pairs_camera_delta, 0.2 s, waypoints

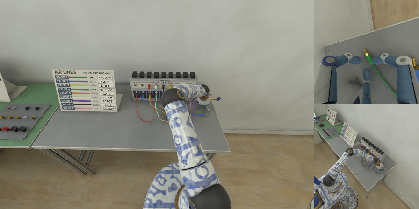R 364 -9 973, 38 29 88, -60 80 0, 29, tips 0 -23 132, 19 11 132, -19 11 132. Base. Head 0 48. Camera 1595, 0 -67 -74

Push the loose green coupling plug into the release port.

position x=+5 y=+7 z=+16 rotation rx=+0.4 ry=+0.0 rz=+0.0 thumb thumb_x=+0 thumb_y=+0 thumb_z=+0 index index_x=+0 index_y=+0 index_z=+0 middle middle_x=+0 middle_y=+0 middle_z=+0 | base forward=+0 left=+0 turn_left=+0.0
